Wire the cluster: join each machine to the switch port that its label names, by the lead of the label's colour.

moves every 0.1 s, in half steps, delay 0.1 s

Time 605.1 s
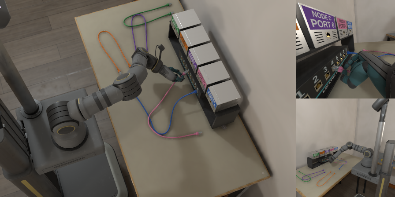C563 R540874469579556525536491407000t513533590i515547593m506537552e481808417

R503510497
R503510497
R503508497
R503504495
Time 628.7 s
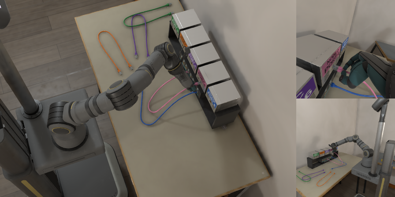C563 R549850443549586513526500403000t514530591i516545593m506538552e477786398

R501496504497510508500
R503496503
R501498502t504520487i505481484
Rt504523484i505479481
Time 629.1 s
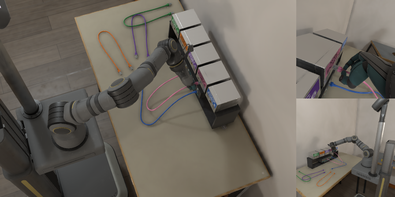C563 R549850443547588510522499402000t514530591i516545593m506538552e478788401

Rt504525481i506477478
Rt505527479i507475475
R503498500t506530474i508473470
R510498502
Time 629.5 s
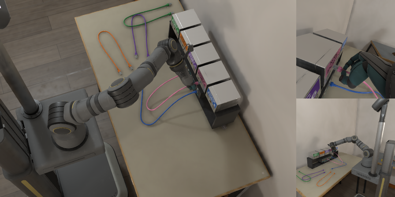C563 R549850443547588510522499402000t514530592i516545593m506538552e478788401

R518500505
R524500506
R525502507
R522500507500500500500
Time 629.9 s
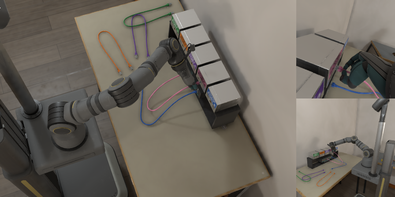C563 R551850444546588510522499402000t512533590i515547594m506538553e479790402

R521500506
Rt508526476
hold
R514498504
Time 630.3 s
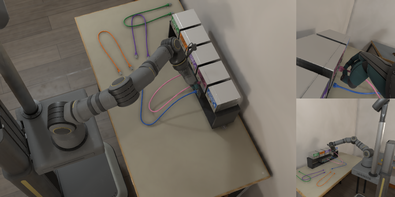C563 R552850444546588509521499402000t512533590i515547594m506538553e479791403

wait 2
R508498501
R504498499
R500498497
R496498495
R496498495
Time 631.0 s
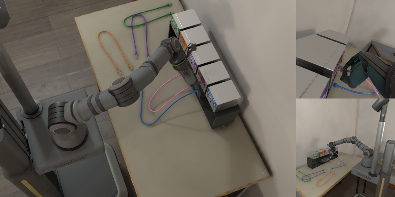C563 R552850444547588510522499402000t513533590i515547594m506538553e479790403

hold
R496498495
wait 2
R499500498t507526477i508472471
R502500499t505520485i506477479m500499502
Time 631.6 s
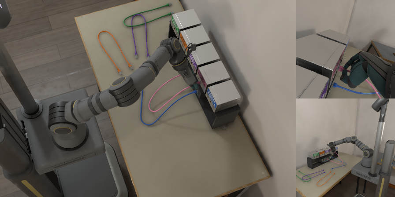C563 R551850444547588510522499402000t513533590i515547594m506538553e479790402

R501498502t503506496i502492492m499499505
R501496502500498500500t502494501i500505498m499499508
R497490500t502493501i500507498m500499507
R492480497t501493501i499507499
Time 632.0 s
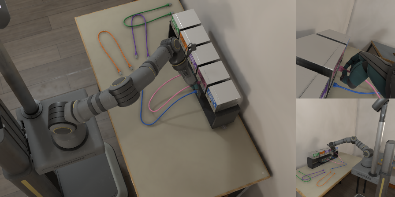C563 R551850445546588510522499403000t514530590i515549592m505537559e479790403

R479464492t501494500i499504500m500500502e491478481
R468446485t500498500i499501500m500500501
R454434482t500501500
R449432478i500499500
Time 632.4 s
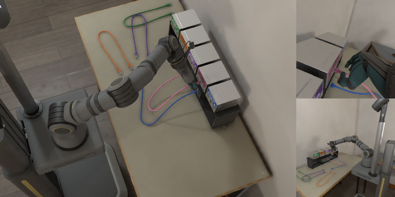C563 R548843443547588510523499403008t515525591i515554591m505536562e476784398

R461452483
R481476490
hold
hold
